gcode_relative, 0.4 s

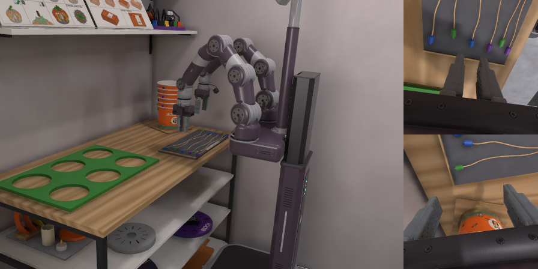R 465 -274 146, 7 0 -100, 0 100 0, 94. L 399 89 125, 0 1 -100, -100 1 0, 22. Base. Camera -362 1661 628, 37 -88 -29, -91 -40 6

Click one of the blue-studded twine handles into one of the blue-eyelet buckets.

T1 G91 G1 X13.0 Y3.5 Z-10.5 A-0.3 B-3.2 C-2.2 S94.0
T2 G91 G1 X-0.1 Y-0.4 Z-0.3
